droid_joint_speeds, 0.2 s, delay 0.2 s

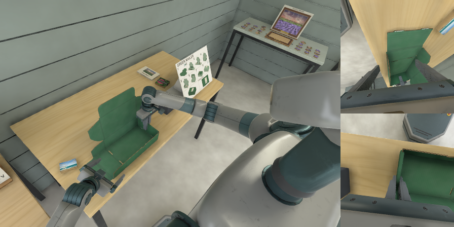R joints 48 23 -56 82 50 -96 33, 646 -165 41, 0 0 -100, -20 98 0, 9. L joints 19 49 -50 120 46 -43 -18, 515 133 65, 42 -60 -68, 89 40 21, 128. Torso joints 844. Base. Camera 109 257 910, 45 -52 -73, -63 -76 14

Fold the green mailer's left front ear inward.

[0.00, 0.00, 0.00, 0.00, 0.00, 0.00, 0.00, 1.00, 0.00, 0.00, 0.00, 0.00, 0.00, 0.00, 0.00, 0.00, 0.000, 0.000, 0.000, 0.00]
